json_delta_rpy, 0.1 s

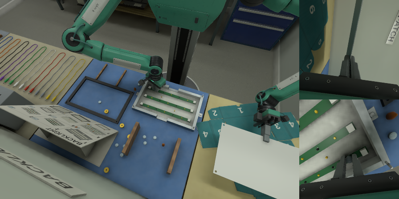R 321 -48 784, 0 0 -100, -37 -93 0, 16. L 463 503 896, 100 0 0, 0 1 100, 1. Base. Camera 793 131 1549, -44 -21 -87, -38 93 -3

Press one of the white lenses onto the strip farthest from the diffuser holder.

{"right": {"position": {"x": 0.3, "y": -0.1, "z": 4.9}, "grip": 0.00}, "left": {"grip": 0.00}}
